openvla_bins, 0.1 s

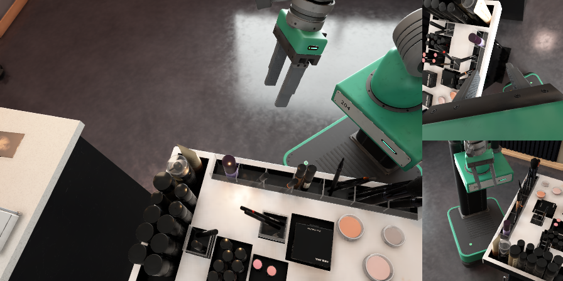R 136 -105 605, -16 68 72, -17 -73 66, 60. Camera 685, -16 -44 -88

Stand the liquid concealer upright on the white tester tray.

132 140 124 136 129 138 93
